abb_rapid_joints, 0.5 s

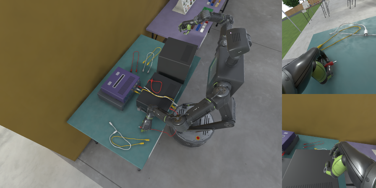R joints 94 94 -61 132 84 -81 78, 380 -337 414, 21 37 -91, 87 -50 -1, 11, tips 17 29 106, 17 66 108, 6 44 74, -10 40 66, -21 39 59. L joints 67 48 -104 78 42 -77 153, 513 425 10, 27 3 -96, 11 -99 1, 0, tips 18 -35 106, 19 -56 107, 7 -44 66, -10 -40 59, -21 -40 54. Torso joints 453. Base. Camera 380 890 1391, 15 -49 -86, -96 -28 0
T_ROB_R: MoveAbsJ [93.9,93.9,-61.2,132.4,84.4,-80.7,78.1], vmax, fine, tool0;
T_ROB_R: g_MoveTo 10.8;
T_ROB_R: Set_thumb [17.0,29.0,106.5];
T_ROB_R: Set_index [17.3,65.9,108.1];
T_ROB_R: Set_middle [5.9,43.6,73.8];
T_ROB_R: Set_ring [-9.7,40.3,65.8];
T_ROB_R: Set_little [-21.4,38.8,59.4];
T_ROB_L: MoveAbsJ [67.1,47.7,-104.2,78.2,42.3,-77.2,152.8], vmax, fine, tool0;
T_ROB_L: g_MoveTo 0.0;
T_ROB_L: Set_thumb [17.6,-35.2,105.5];
T_ROB_L: Set_index [18.6,-56.2,107.3];
T_ROB_L: Set_middle [6.8,-44.0,66.1];
T_ROB_L: Set_ring [-9.9,-40.1,58.9];
T_ROB_L: Set_little [-21.3,-39.7,53.8];
Set_torso [452.8];
Set_base [0.0,0.0,0.0];

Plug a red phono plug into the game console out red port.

T_ROB_R: MoveAbsJ [93.9,94.0,-61.1,132.4,84.4,-80.7,78.1], vmax, fine, tool0;
T_ROB_R: g_MoveTo 11.0;
T_ROB_R: Set_thumb [16.6,28.6,106.3];
T_ROB_R: Set_index [17.0,65.6,108.0];
T_ROB_R: Set_middle [5.7,44.1,73.6];
T_ROB_R: Set_ring [-9.7,40.4,65.6];
T_ROB_R: Set_little [-20.8,38.7,59.1];
T_ROB_L: MoveAbsJ [69.5,51.7,-103.1,85.0,42.6,-80.4,152.0], vmax, fine, tool0;
T_ROB_L: Set_thumb [19.8,-51.9,95.9];
T_ROB_L: Set_index [21.6,-40.7,97.6];
T_ROB_L: Set_middle [6.8,-45.1,62.6];
T_ROB_L: Set_ring [-10.8,-42.5,55.6];
T_ROB_L: Set_little [-21.6,-41.4,50.6];
